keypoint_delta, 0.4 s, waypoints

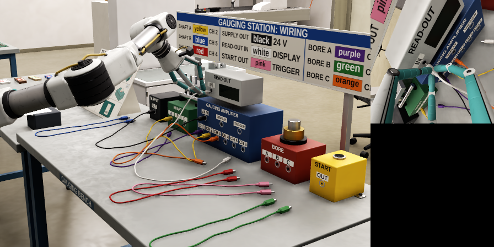R 52 394 1721, 59 70 39, -59 71 -39, 7, tips 0 -6 197, 10 5 199, -11 5 199. Base. Camera 1447, 0 28 96, 100 1 0

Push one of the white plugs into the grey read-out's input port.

R494499496496505497505494503t500503499i479493492m520494492 B500500500
